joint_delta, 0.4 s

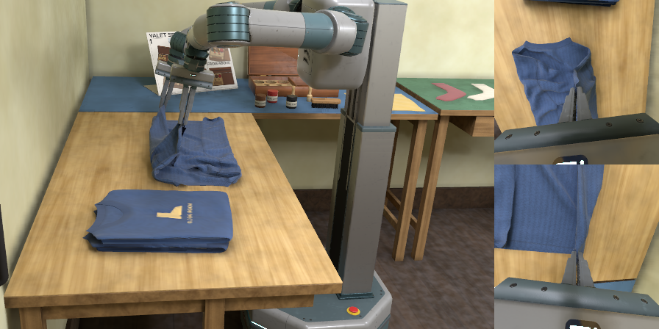R joints 74 62 -93 114 63 -69 -32, 587 -362 68, 27 0 -96, 96 -1 27, 4. L joints 98 33 -108 122 78 -75 1, 536 121 161, 18 0 -98, 98 0 18, 4. Torso joints 744. Base. Camera 638 1857 710, -17 -91 -37, -99 16 5

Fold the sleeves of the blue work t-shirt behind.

R465525494549411533555501 L455499476576399490614501 B500500500
